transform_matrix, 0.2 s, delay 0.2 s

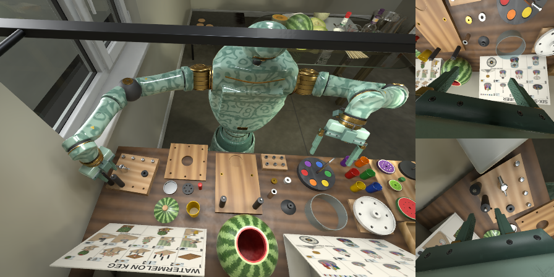R 525 -581 175, 0 1 -100, -93 36 0, 44. L 473 248 309, 48 -16 -86, 34 94 1, 110. Base. Camera 810 -176 877, -56 -2 -83, -5 100 1
right matrix: -0.361 -0.933 -0.002 0.525 -0.933 0.361 0.005 -0.581 -0.004 0.004 -1.000 0.175; gripper: 0.044
left matrix: -0.810 0.342 0.477 0.473 0.300 0.940 -0.164 0.248 -0.504 0.010 -0.864 0.309; gripper: 0.110
base: 0.000 0.000 0.000

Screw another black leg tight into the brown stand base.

right matrix: -0.361 -0.933 0.003 0.522 -0.933 0.361 0.003 -0.581 -0.004 -0.002 -1.000 0.131
